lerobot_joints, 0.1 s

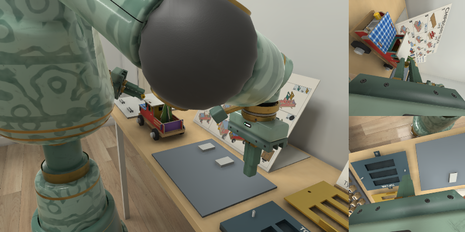R joints 47 57 -69 105 92 -96 65, 387 -307 141, -2 -1 -100, -18 98 -1, 0. L joints -31 64 -38 124 -75 -35 22, 268 237 151, 83 -42 -38, 22 -38 90, 13. Torso joints 467. Base. Camera 95 -680 450, 29 87 -39, 95 -32 0
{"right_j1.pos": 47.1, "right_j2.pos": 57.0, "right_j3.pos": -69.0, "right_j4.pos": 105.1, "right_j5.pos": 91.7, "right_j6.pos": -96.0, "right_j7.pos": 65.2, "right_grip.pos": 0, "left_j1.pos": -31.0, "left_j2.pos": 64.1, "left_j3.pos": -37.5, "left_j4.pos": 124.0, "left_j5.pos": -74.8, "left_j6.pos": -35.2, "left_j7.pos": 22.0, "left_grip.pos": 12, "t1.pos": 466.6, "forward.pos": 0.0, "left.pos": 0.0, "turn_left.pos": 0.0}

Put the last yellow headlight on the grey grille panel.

{"right_j1.pos": 47.1, "right_j2.pos": 57.0, "right_j3.pos": -69.0, "right_j4.pos": 105.1, "right_j5.pos": 91.7, "right_j6.pos": -96.0, "right_j7.pos": 65.2, "right_grip.pos": 0, "left_j1.pos": -39.6, "left_j2.pos": 72.9, "left_j3.pos": -29.4, "left_j4.pos": 121.9, "left_j5.pos": -81.6, "left_j6.pos": -42.7, "left_j7.pos": 54.4, "left_grip.pos": 0, "t1.pos": 466.5, "forward.pos": 0.0, "left.pos": 0.0, "turn_left.pos": 0.0}
